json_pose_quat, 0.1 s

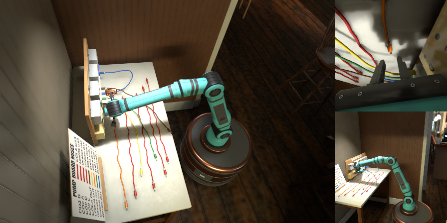R 850 -184 67, 0 -53 -85, 100 -1 0, 30. Camera 908 648 1229, -28 -52 -81, -94 31 12
{"arm": {"position": [0.850, -0.184, 0.067], "rotation": [0.193, 0.682, 0.678, -0.194], "gripper": 0.030}}

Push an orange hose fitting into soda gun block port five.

{"arm": {"position": [0.851, -0.183, 0.051], "rotation": [0.249, 0.660, 0.665, -0.246]}}
